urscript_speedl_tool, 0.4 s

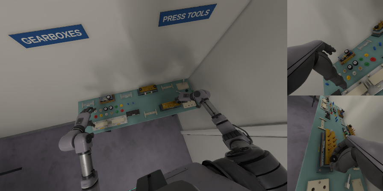R 327 851 267, 0 100 -1, -97 1 23, 20, tips 14 30 124, 22 65 125, 5 64 124, -11 40 62, -27 38 57. L -354 701 108, 1 97 23, 10 23 -97, 96, tips 15 12 123, 26 -105 124, 5 -106 125, -16 -106 122, -40 -102 103. Base. Camera 933, 0 93 36, 100 0 0

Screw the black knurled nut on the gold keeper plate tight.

speedl(in_tool([0.000, 0.003, 0.001, 0.00, 0.00, 1.89]), a=5) # right
rq_move(240) # right
set_thumb([0.000, -0.005, 0.003]) # right
set_index([0.000, 0.000, 0.000]) # right
set_middle([0.000, 0.000, 0.000]) # right
set_ring([0.000, 0.001, -0.007]) # right
set_little([0.000, 0.001, -0.006]) # right
speedl(in_tool([0.000, 0.000, 0.000, 0.00, 0.00, 0.00]), a=5) # left
rq_move(0) # left
set_thumb([0.000, 0.000, 0.000]) # left
set_index([0.000, 0.000, 0.000]) # left
set_middle([0.000, 0.000, 0.000]) # left
set_ring([0.000, 0.000, 0.000]) # left
set_little([0.000, 0.000, 0.000]) # left
set_base([0.000, 0.000, 0.000])
